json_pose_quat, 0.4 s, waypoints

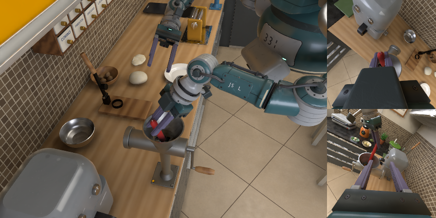R 378 -212 420, 66 68 -34, 75 -56 34, 50. L 495 -43 362, 48 -26 -84, -2 -96 29, 17. Camera 684 394 913, -32 -63 -71, -87 50 -5
{"right": {"position": [0.378, -0.212, 0.420], "rotation": [0.124, -0.683, -0.450, -0.563], "gripper": 0.050}, "left": {"position": [0.495, -0.043, 0.362], "rotation": [0.144, 0.959, 0.028, 0.244], "gripper": 0.017}}

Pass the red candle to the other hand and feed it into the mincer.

{"left": {"position": [0.495, -0.043, 0.355], "rotation": [0.145, 0.958, 0.029, 0.244], "gripper": 0.001}}
